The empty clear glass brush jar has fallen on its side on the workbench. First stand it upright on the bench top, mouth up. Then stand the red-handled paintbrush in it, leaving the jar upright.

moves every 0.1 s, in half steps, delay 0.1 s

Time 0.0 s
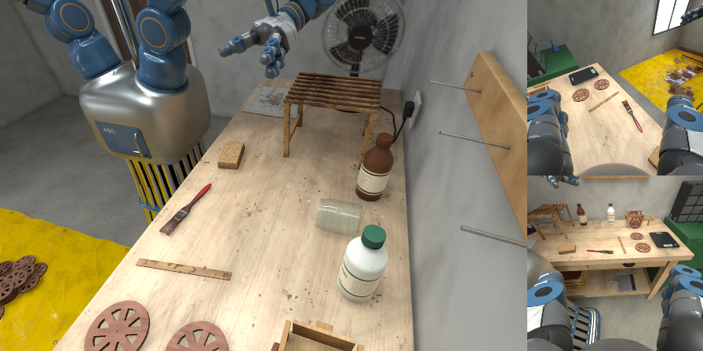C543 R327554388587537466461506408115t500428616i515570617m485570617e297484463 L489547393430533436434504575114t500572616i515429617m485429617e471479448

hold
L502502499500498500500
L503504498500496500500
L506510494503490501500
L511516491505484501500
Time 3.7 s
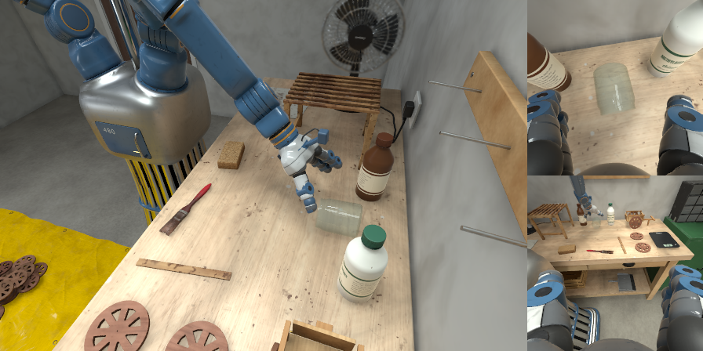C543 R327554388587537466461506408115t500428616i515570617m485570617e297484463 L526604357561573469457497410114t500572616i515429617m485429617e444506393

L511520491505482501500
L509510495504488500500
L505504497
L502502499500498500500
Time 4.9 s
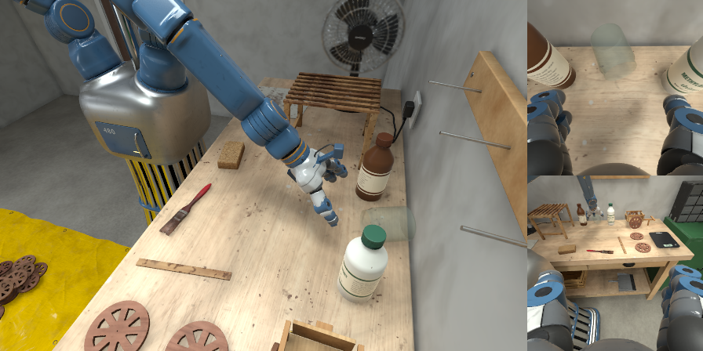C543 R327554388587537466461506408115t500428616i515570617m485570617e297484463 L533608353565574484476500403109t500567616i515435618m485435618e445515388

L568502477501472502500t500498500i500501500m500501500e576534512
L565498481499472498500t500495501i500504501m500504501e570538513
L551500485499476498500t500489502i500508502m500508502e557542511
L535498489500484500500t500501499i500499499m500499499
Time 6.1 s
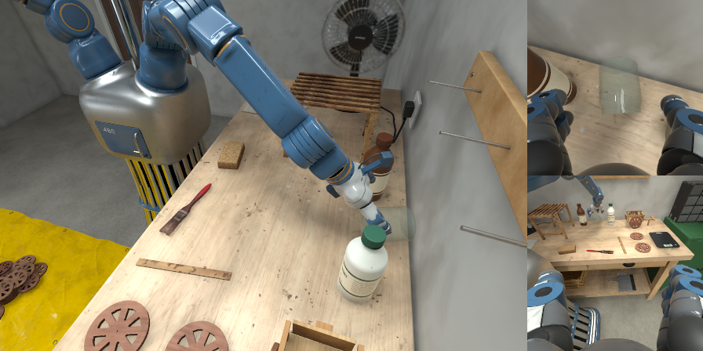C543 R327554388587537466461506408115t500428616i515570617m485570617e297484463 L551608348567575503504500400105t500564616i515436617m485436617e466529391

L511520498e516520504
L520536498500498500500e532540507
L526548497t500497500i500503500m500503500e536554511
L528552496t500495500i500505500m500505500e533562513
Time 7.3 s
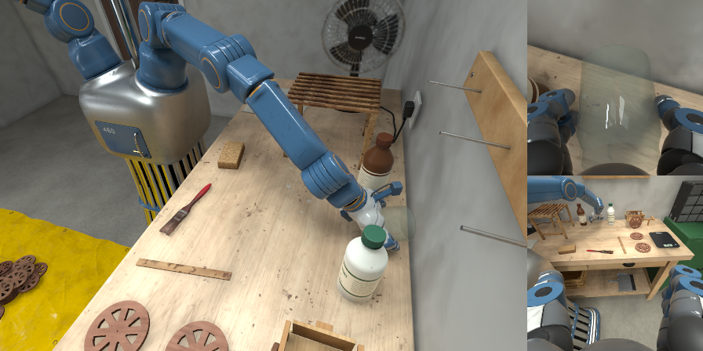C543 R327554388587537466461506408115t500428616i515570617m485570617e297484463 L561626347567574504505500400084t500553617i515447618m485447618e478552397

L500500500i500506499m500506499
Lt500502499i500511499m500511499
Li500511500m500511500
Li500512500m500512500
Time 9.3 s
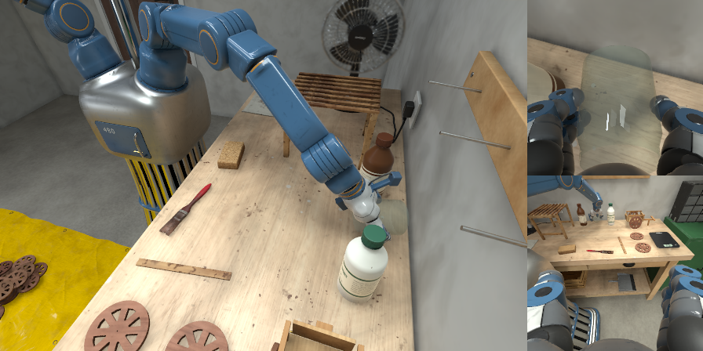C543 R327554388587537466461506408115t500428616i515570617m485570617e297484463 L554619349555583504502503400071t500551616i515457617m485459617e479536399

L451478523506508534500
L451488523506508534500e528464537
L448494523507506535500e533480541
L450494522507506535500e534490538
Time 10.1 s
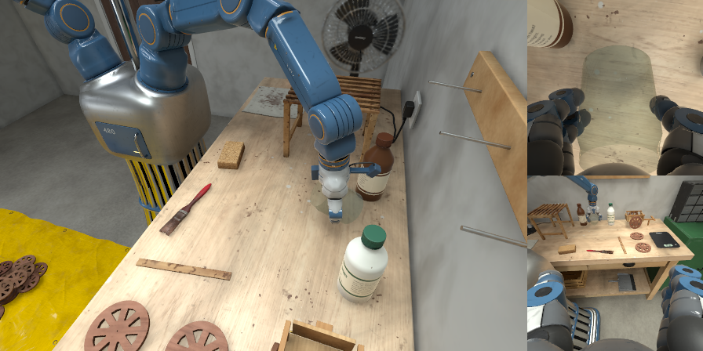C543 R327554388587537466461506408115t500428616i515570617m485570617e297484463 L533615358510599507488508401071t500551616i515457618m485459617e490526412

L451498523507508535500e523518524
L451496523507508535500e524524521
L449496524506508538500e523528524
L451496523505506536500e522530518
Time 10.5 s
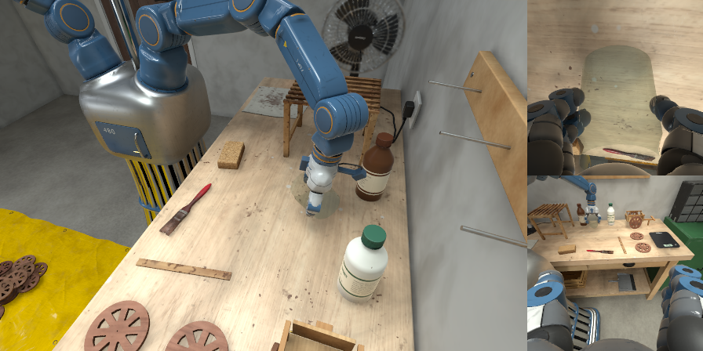C543 R327554388587537466461506408115t500428616i515570617m485570617e297484463 L522614363484598512480509403071t500551616i516457618m485459617e495530417

L451498523507506535500e518534515
L450498522507508535500e513534511
L450500522507508535500e510536510
L450500522507506535500e512542509
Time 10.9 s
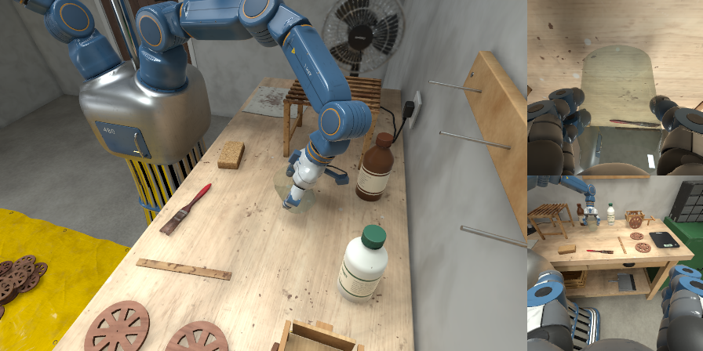C543 R327554388587537466461506408115t500428616i515570617m485570617e297484463 L511614368460590518472506404071t500551616i516457618m485459617e498536421

L458506519507506535500
L466514517506508534500i499512498m501509499
L472520511504508530500
L479520507503506526500
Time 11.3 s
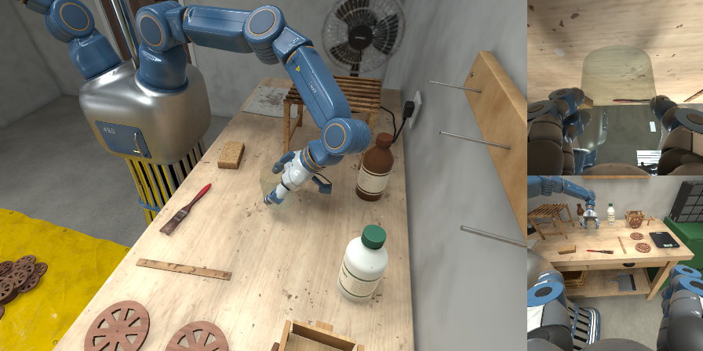C543 R327554388587537466461506408115t500428616i515570617m485570617e297484463 L502617371439575524465502406071t500551616i516457617m485459617e500546421

L487516505504504519500
L493510504503502510500
L498504504502500503500
L499502503501500502500
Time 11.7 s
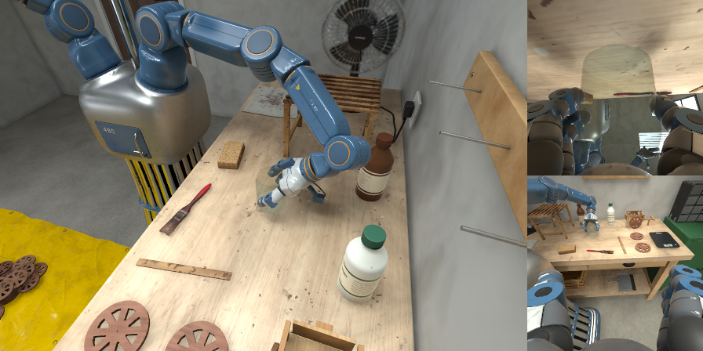C543 R327554388587537466461506408115t500428616i515570617m485570617e297484463 L499620372431567528463500407071t500551616i516457617m485459617e497555418

hold
L500498500
hold
hold
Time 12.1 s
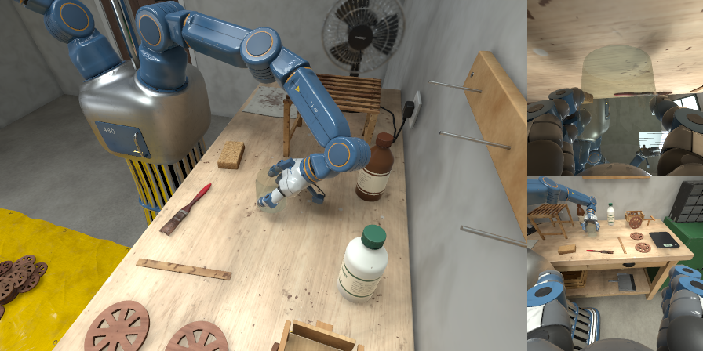C543 R327554388587537466461506408115t500428616i515570617m485570617e297484463 L499620372431567528463500407071t500551616i516457617m485459617e497556418

hold
L502498499
hold
L501498502
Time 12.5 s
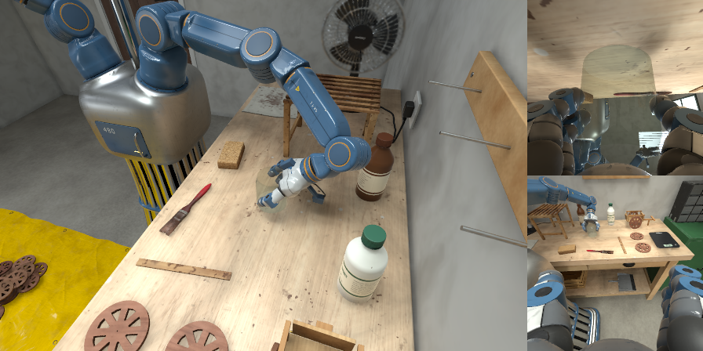C543 R327554388587537466461506408115t500428616i515570617m485570617e297484463 L499620372431567528463500407071t500551616i516457617m485459617e497556417

hold
hold
L500500500
L500504500
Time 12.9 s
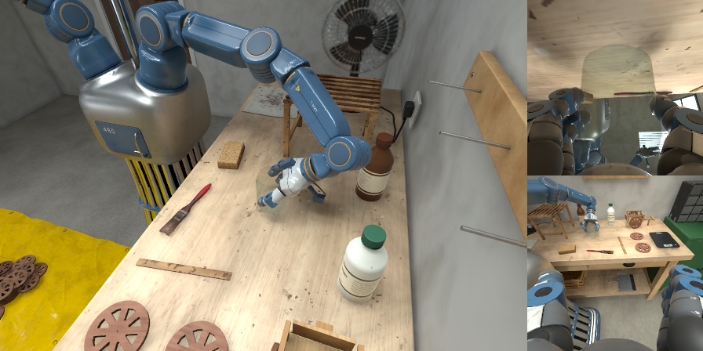C543 R327554388587537466461506408115t500428616i515570617m485570617e297484463 L499620372431567528463500407071t500551616i516457617m485459617e497556418

L500508500
L500508500
L498508501
L498508501
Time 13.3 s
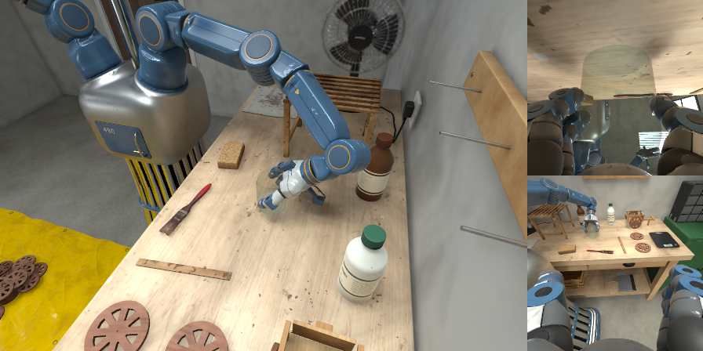C543 R327554388587537466461506408115t500428616i515570617m485570617e297484463 L499622372431567528463500407071t500551616i516457617m485459617e496557417

L501510502
L501508502
L500498500
hold
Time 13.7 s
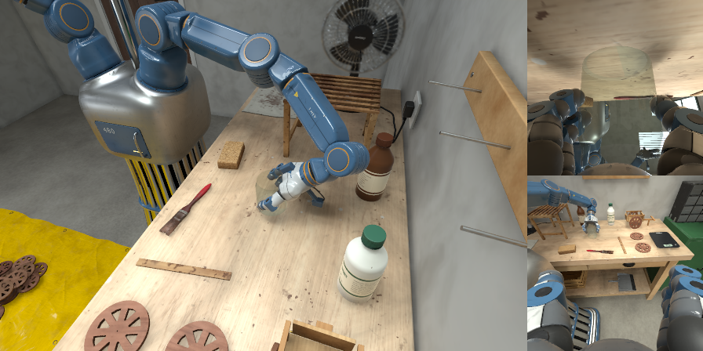C543 R327554388587537466461506408115t500428616i515570617m485570617e297484463 L499623372431567528463500407071t500552616i514457617m484460617e496559416

hold
hold
hold
hold
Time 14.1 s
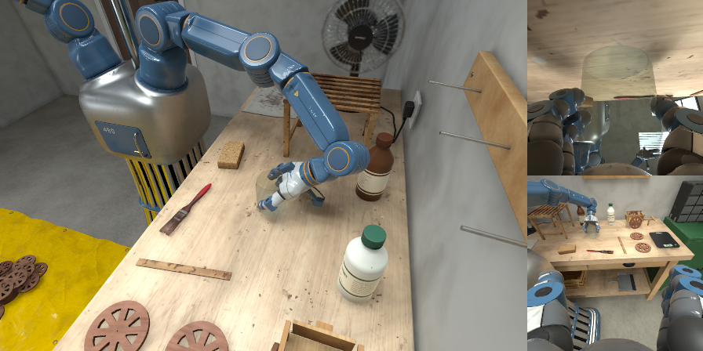C543 R327554388587537466461506408115t500428616i515570617m485570617e297484463 L499623372431567528463500407071t500552616i515457617m485459617e496558417

L501500502t500488500i498510499m500508499
Lt500491501i498507500m500505500
Lt500501503i499496503m500497502
Lt500513503i500486503m500481503
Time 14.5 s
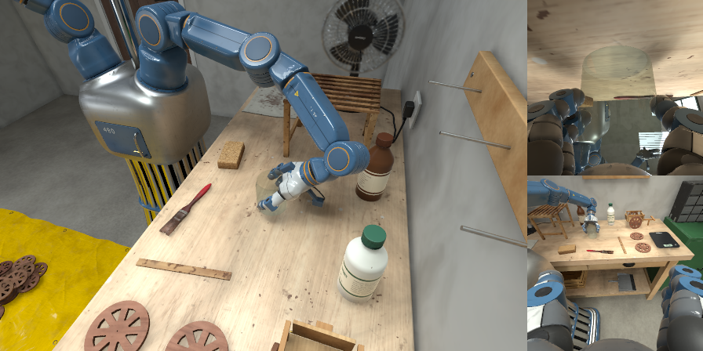C543 R327554388587537466461506408115t500428616i515570617m485570617e297484463 L499623372431567528463500407071t500552616i515456618m484459618e496558417

Lt500518500i501477500m501472500
Lt500517498i501477498
Lt500511497
Lt500505498m500493497
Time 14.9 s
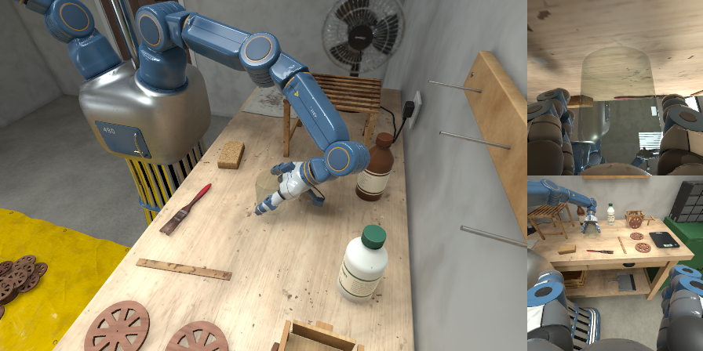C543 R327554388587537466461506408115t500428616i515570617m485570617e297484463 L499623373431567528463500407111t500569617i515435619m485434619e496558417

hold
Lm500498499
L502492499
L504482500497502499500
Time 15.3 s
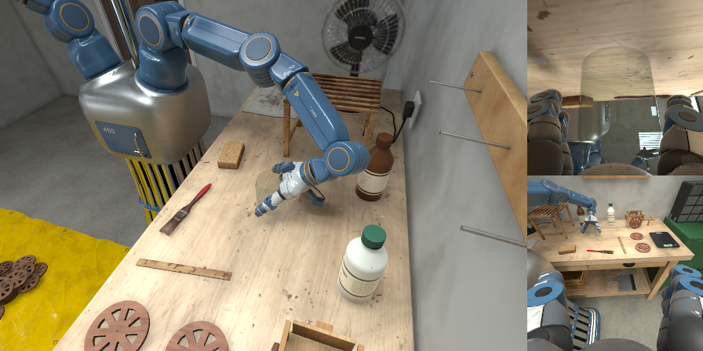C543 R327554388587537466461506408115t500428616i515570617m485570617e297484463 L499622372431567528463500407114t500572616i515430618m485430617e496558417

L508466498497506499500
L510450497496508498500
L508436493494510497500
L503430494492514498500t500499500i500501500m500502500
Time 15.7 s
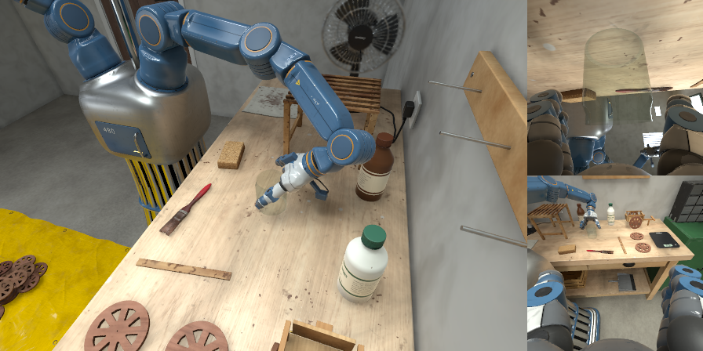C543 R327554388587537466461506408115t500428616i515570617m485570617e297484463 L501614372433569529459498409114t500572616i515430618m485429617e497553417

L484438493489518497500t500493500i500507500m500507500
L466452492488522495500t500488500i500511500m500512500
L447466491486526496500t500489500i500510500m500511500
L430478490484528496500t500490499i500509499m500511499
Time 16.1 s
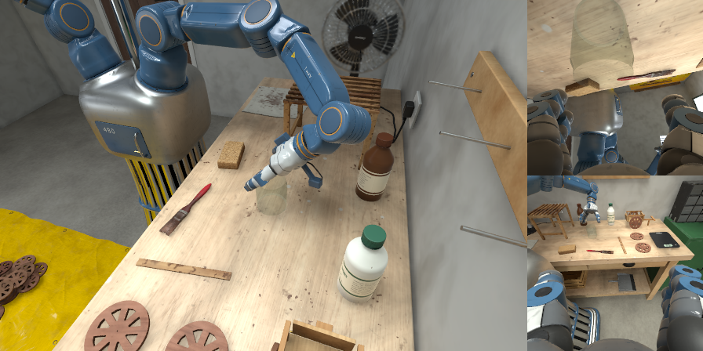C543 R327554388587537466461506408115t500428616i515570617m485570617e297484463 L494601369441574533443491419100t500562616i515440618m485440618e498538420

L419486491484528496500t500490499i500509499m500511499
L416490490483528494500t500489499i500510499m500511499
L416490490483530494500t500488498i500511498m500512497
L417490492483530494500t500488496i500512496m500513495
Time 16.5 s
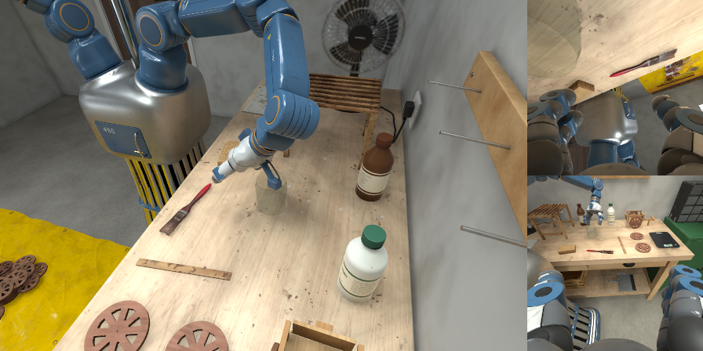C543 R327554388587537466461506408115t500428616i515570617m485570617e297484463 L478599367451580535427485433081t500552616i515448617m485450617e497530421

L416490490483530494500t500487493i500512494m500513493
L416488490484530496500t500487493i500514493m500513494
L416490490484530496500t500488495i500513495m500512496
L419490491483530494500i500511497m500505498
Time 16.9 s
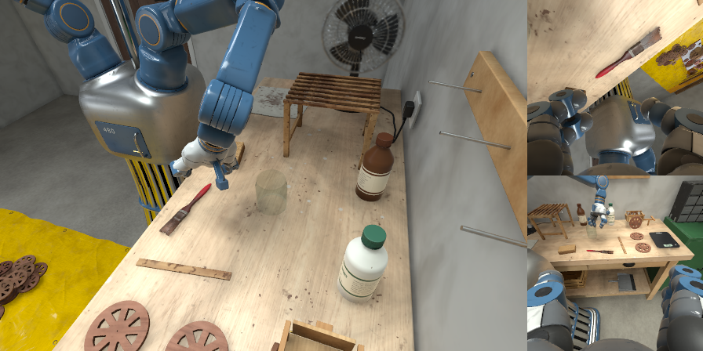C543 R327554388587537466461506408115t500428616i515570617m485570617e297484463 L459597365463586535413482454052t500538609i515463611m485464610e494524418

L429496492483530494500t500496499i500504499m500504499
L441504494483528494500t500496500i500504500m500503500
L459512496483528494500t500497499i500502499m500503499
L476520498484530496500t500499500i500502500m500501500
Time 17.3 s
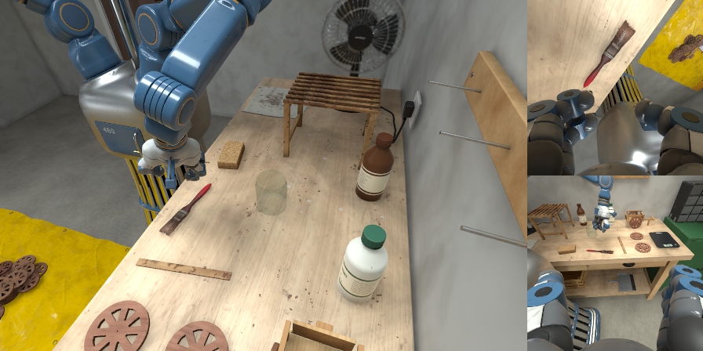C543 R327554388587537466461506408115t500428616i515570617m485570617e297484463 L444597364476592530404482478039t500532608i515470610m485469609e489520414

L486526499484530496500t500497499i500503499m500502500
L491530501483530494500t500494498i500505498m500504499
L496532500483530494500t500499500i500501500m500501500
L496532500483530494500
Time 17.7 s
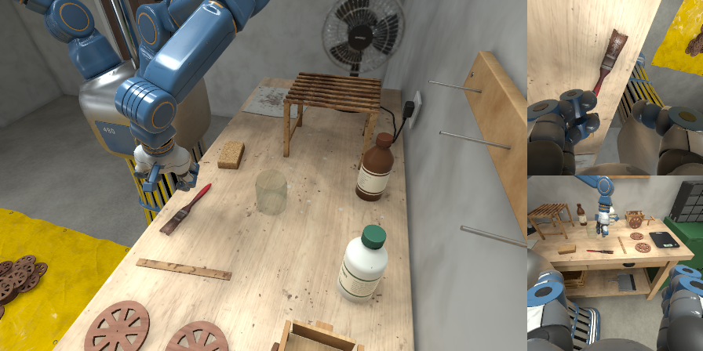C543 R327554388587537466461506408115t500428616i515570617m485570617e297484463 L441603363486596522401485503033t500528607i515473609m485472609e487520411

L496532500483530494500t500503501i500498501
L496532500483530494500
L494532501483528494500
L496532500483528494500
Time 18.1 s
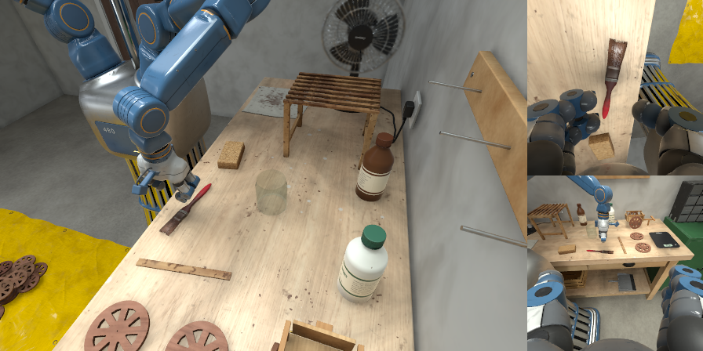C543 R327554388587537466461506408115t500428616i515570617m485570617e297484463 L440610363495599512404492528035t500530608i515472609m485472609e486521410

L496528500484526496500
L497522502486522496500
L498514501492514498500
L500508500495508499500
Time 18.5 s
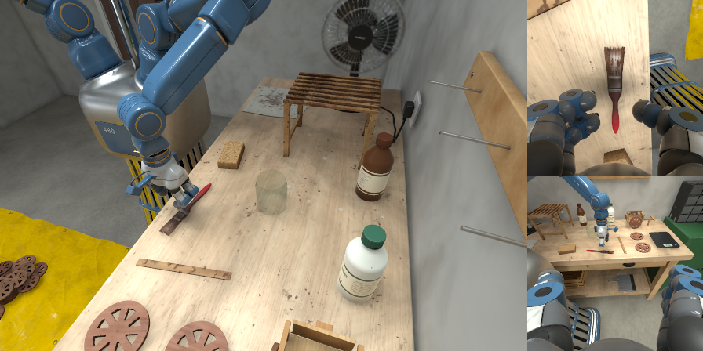C543 R327554388587537466461506408115t500428616i515570617m485570617e297484463 L439616363499600501411499545036t500530608i515472609m485472609e486522410

L500504500497504499500
hold
hold
L500512500500500500500
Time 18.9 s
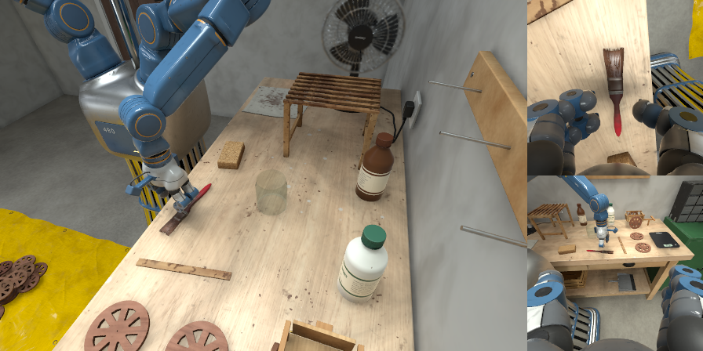C543 R327554388587537466461506408115t500428616i515570617m485570617e297484463 L439617363500600500412500548036t500530608i515472609m485472609e486522409

L500526500
L498542501e503534489
L498554501e500544484
L500552500e498540485
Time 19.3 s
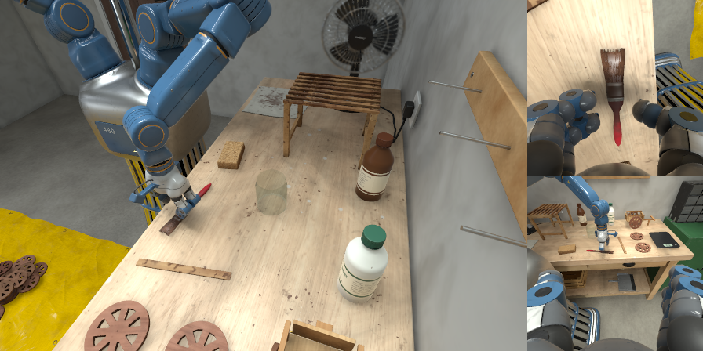C543 R327554388587537466461506408115t500428616i515570617m485570617e297484463 L439624363500600500412500548036t500530608i515472609m485472609e486527408

L500540500e498530489
L501526502e499520494
L501516502
L500506500
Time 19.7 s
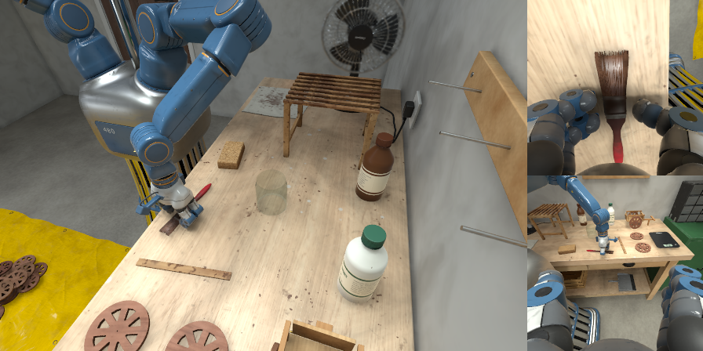C543 R327554388587537466461506408115t500428616i515570617m485570617e297484463 L439633363500600500412500548036t500530608i515472609m485472609e486534405

hold
hold
hold
L501502502
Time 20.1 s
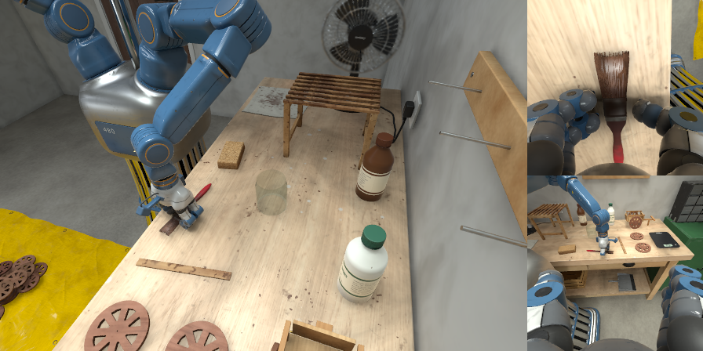C543 R327554388587537466461506408115t500428616i515570617m485570617e297484463 L439633363500600500412500548036t500530608i515472609m485472609e486534405

L501506502
L500508500
L500508500t500498501i500503500m500502501
Lt500496501i500505500m500504501
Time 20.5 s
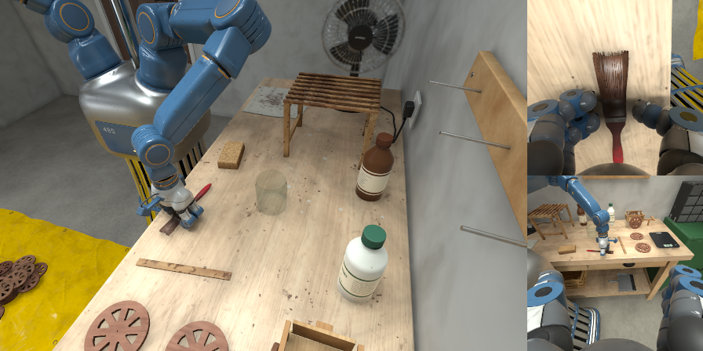C543 R327554388587537466461506408115t500428616i515570617m485570617e297484463 L438634363500600500412500548035t500529607i515472609m485472609e486535405

Lm500505500
Lt500496501i500505500m500505500
Lt500496501i500505500m500506500
Lt500496501i500505500m500505500
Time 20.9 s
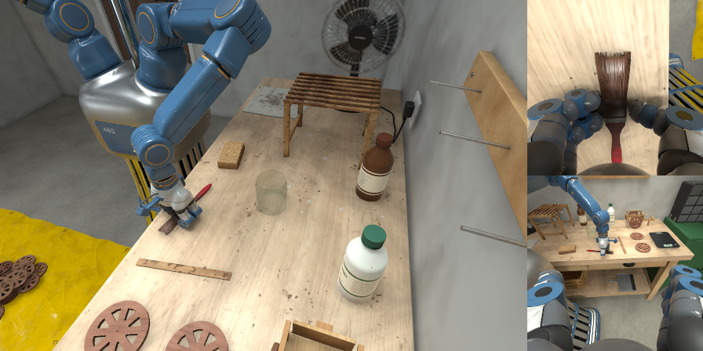C543 R327554388587537466461506408115t500428616i515570617m485570617e297484463 L438634363499600500412499548027t500526607i515476610m485476610e486535405

Lt500496501i500505500m500505500
Lt500500501i500501499m500501499
L506510499t500498499i500502498m500502498
Lt500496497i500503497m500504497
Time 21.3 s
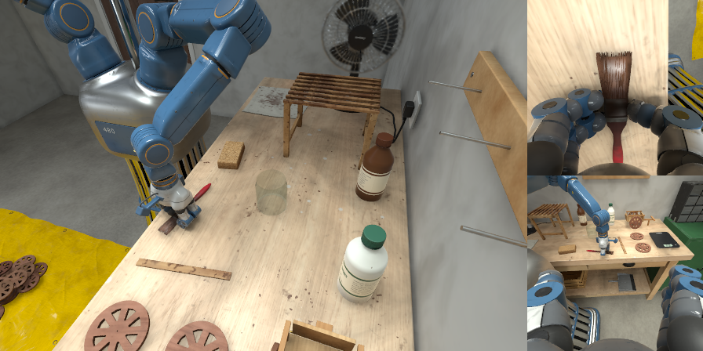C543 R327554388587537466461506408115t500428616i515570617m485570617e297484463 L438633363499600500412499548023t500524608i515479610m485478610e486535405

Lt500495497i500504497
Li500504498
Lm500504498
Lt500496499
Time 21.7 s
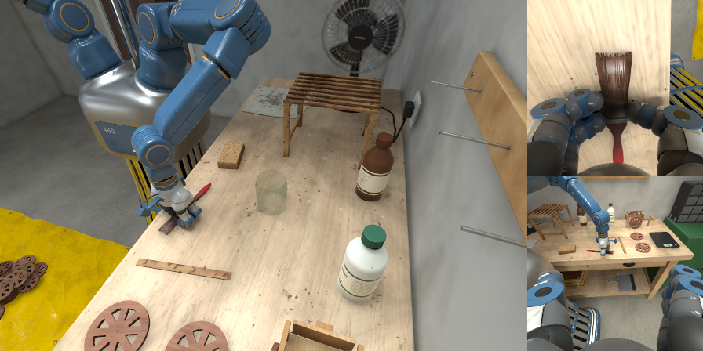C543 R327554388587537466461506408115t500428616i515570617m485570617e297484463 L438634363499600500412499548022t500524606i515479609m485479609e486535405

hold
L504504500
L505498501499500498500
L507488500497498499500
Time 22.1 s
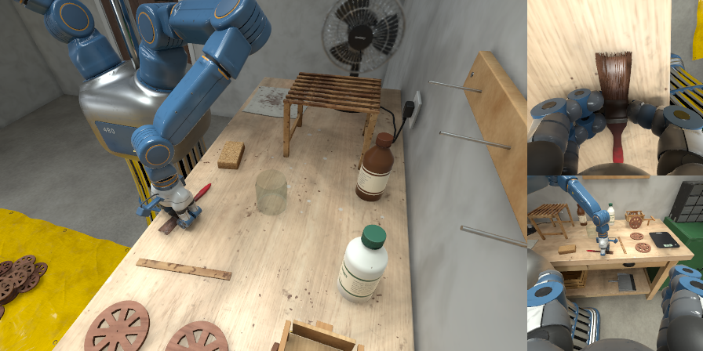C543 R327554388587537466461506408115t500428616i515570617m485570617e297484463 L438634363499600500412500548022t500524607i515479609m485479609e486535405

L509466499493496500500
L512444500488494500500
L517428502487492501500
L523418500485490502500e515432551
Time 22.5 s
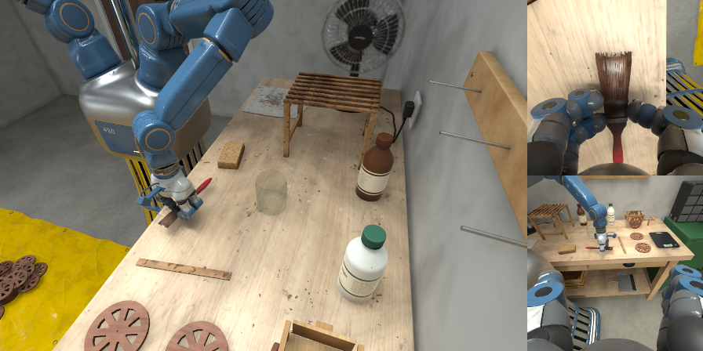C543 R327554388587537466461506408115t500428616i515570617m485570617e297484463 L441625363500600493410503544022t500524607i515479609m485479609e487528408

L530418499480488502500
L538426501479486503500
L547434501474484503500
L553440500471484503500e505438573
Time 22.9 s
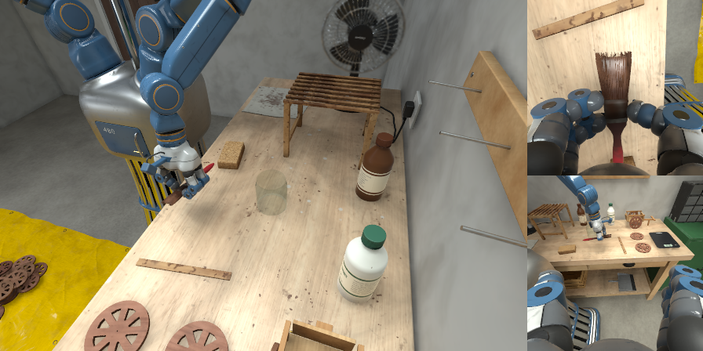C543 R327554388587537466461506408115t500428616i515570617m485570617e297484463 L448607363499597478406507534022t500524607i515479609m485479609e490512421

L559448498471482503500
L564452498470482504500
L564454500468482505500
L563454501470482504500e500472569
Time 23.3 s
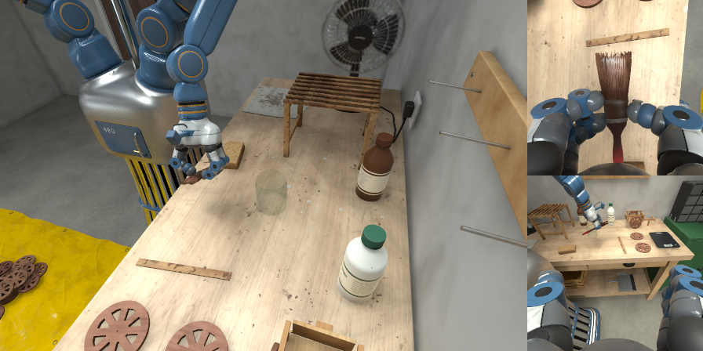C543 R327554388587537466461506408115t500428616i515570617m485570617e297484463 L462596363502590456402511519022t500524607i515479609m485479609e489499437

L563454501470482504500e513492571
L564454500468480505500e525512576
L565454497467480503500e537532580
L564456498469482502500e539546579
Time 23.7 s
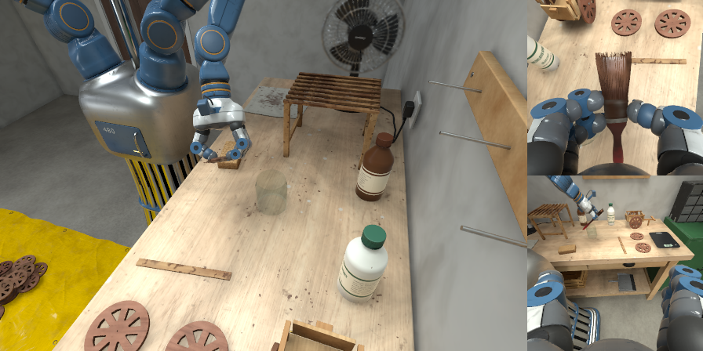C543 R327554388587537466461506408115t500428616i515570617m485570617e297484463 L477584363508575435401511500022t500524607i515479609m485479609e493497457

L553464500473484502500e535550565
L540474498479488500500e550588563
L534478494482490501500e569648571
L538480499481488504500e560682569
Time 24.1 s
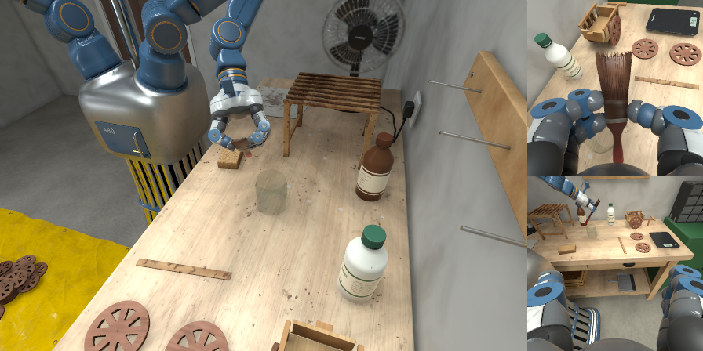C543 R327554388587537466461506408115t500428616i515570617m485570617e297484463 L486578363514565425401509490022t500524607i515479609m485479609e500508469

L549484502477484504500t500495497m500504499e537682560
L554488501473482502500e513662543
L546494499475484501500e499628531
L536498498480488502500e493592520
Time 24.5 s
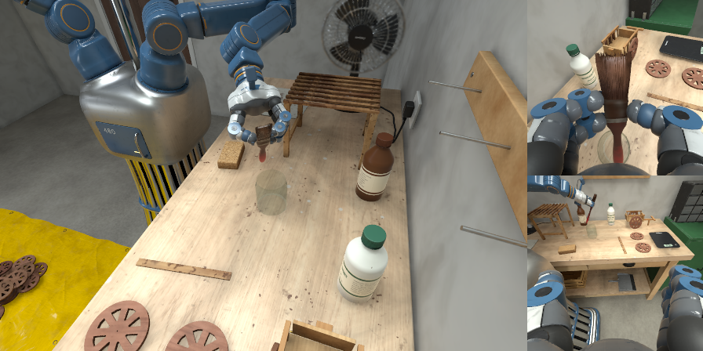C543 R327554388587537466461506408115t500428616i515570617m485570617e297484463 L498575363523549416403503476022t500524607i515479609m485479610e508551483

L524502498487492501500e493562511
L512502500493496500500e495534507
L505500501e498512504
hold
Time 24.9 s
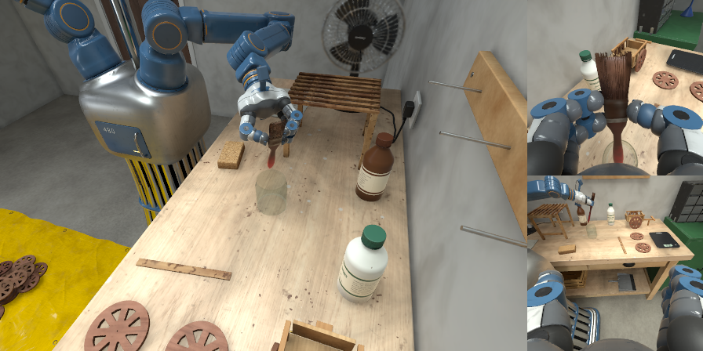C543 R327554388587537466461506408115t500428616i515570617m485570617e297484463 L501575363526544414404501472022t500524607i515479609m485479610e507560484

L500500500
hold
hold
L498508501
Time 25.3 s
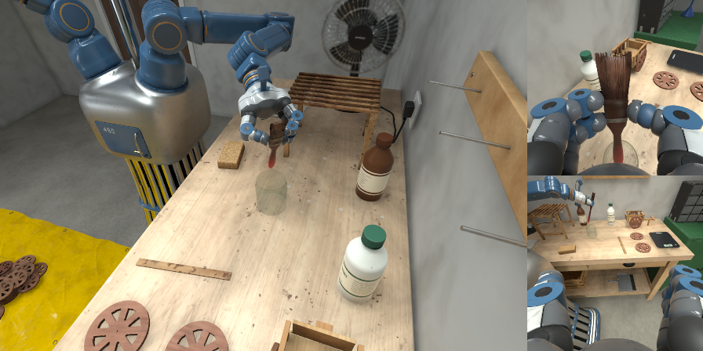C543 R327554388587537466461506408115t500428616i515570617m485570617e297484463 L501575363526544414404501472022t500524607i515479609m485479610e507560484

L498518501
L498532504499500503500e491536505
L499544505e486556508
L497554506e480568509
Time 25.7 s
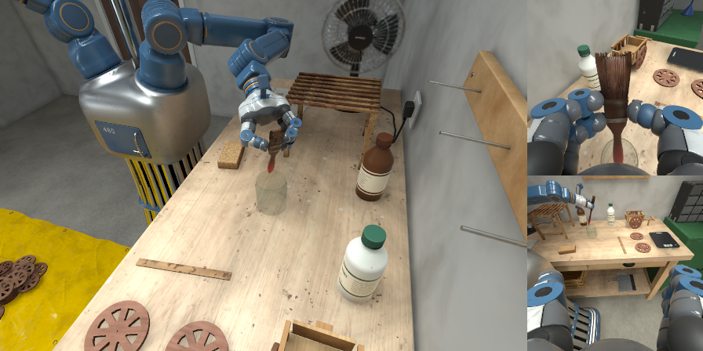C543 R327554388587537466461506408115t500428616i515570617m485570617e297484463 L501581363525544414404500472022t500524607i515479609m485479610e506564485

L497560506500498500500e472580507
L497560506e463592508
L497558506e451598507
L499550505e446592503
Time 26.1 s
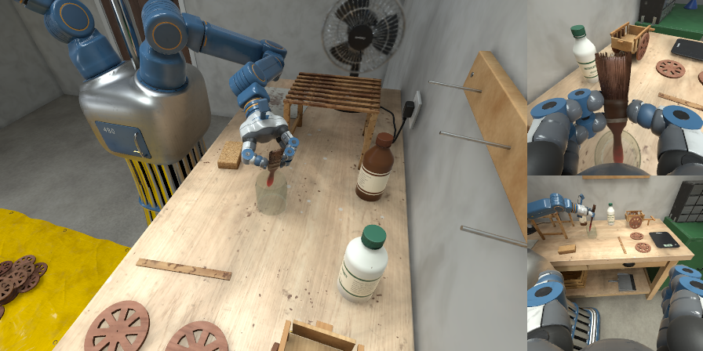C543 R327554388587537466461506408115t500428616i515570617m485570617e297484463 L500594365526544414404500471022t500524607i515479609m485479610e500582486

L499542505e447580500
L498532504e453562499
L499522503e464544498
L501514502e476528498
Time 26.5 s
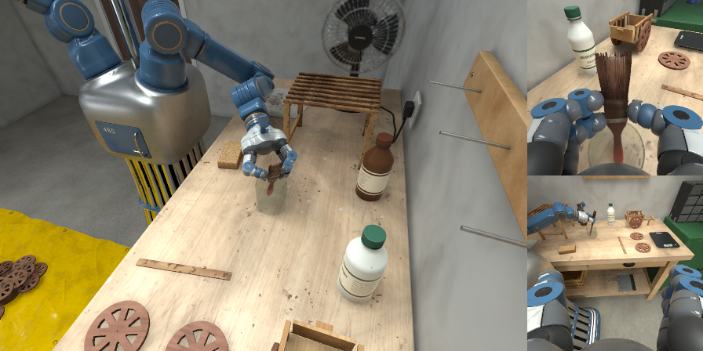C543 R327554388587537466461506408115t500428616i515570617m485570617e297484463 L500603366526544414404500471022t500524607i515479609m485479610e487601487

L501510502e486518499
Le493508500
hold
hold
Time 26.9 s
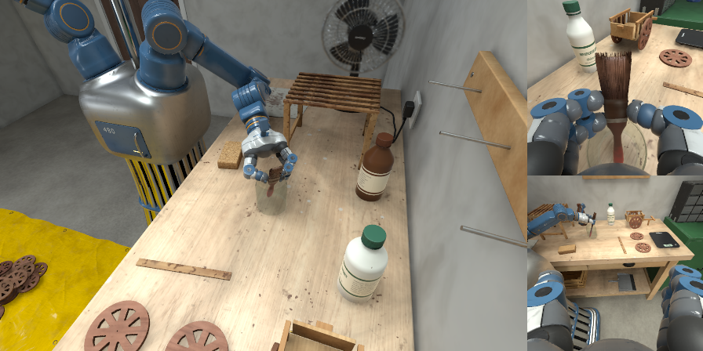C543 R327554388587537466461506408115t500428616i515570617m485570617e297484463 L500604366526544414404500471022t500524607i515479609m485479610e485604486

hold
Lt500497499i500502500m500502499
Lt500500501i500501500m500501500
Lt500501500i500499500m500499500
